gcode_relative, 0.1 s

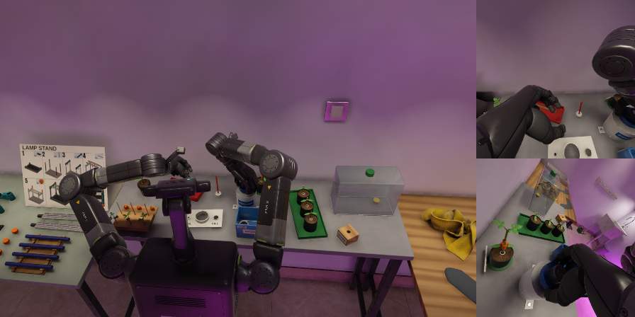R 485 -133 136, 1 -1 -100, -36 -93 0, 51, tips 14 13 124, 21 80 125, 3 78 125, -12 73 122, -27 75 109. L 448 86 222, 16 -47 -87, -94 -34 1, 33, tips 15 -23 124, 24 -71 125, 6 -70 125, -10 -40 66, -21 -39 59. Base. Camera -471 -245 1089, 76 11 -64, 10 -99 -5

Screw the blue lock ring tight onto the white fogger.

T1 G91 G1 X0.0 Y0.0 Z0.0 A0.0 B0.0 C-11.2 S35.0
T1 M100 (thumb) 0.0 3.1 -0.9
T1 M100 (index) -0.1 -2.0 -0.4
T1 M100 (middle) -0.1 -1.0 0.0
T2 G91 G1 X0.0 Y0.0 Z0.0 A0.0 B0.0 C0.0 S32.4
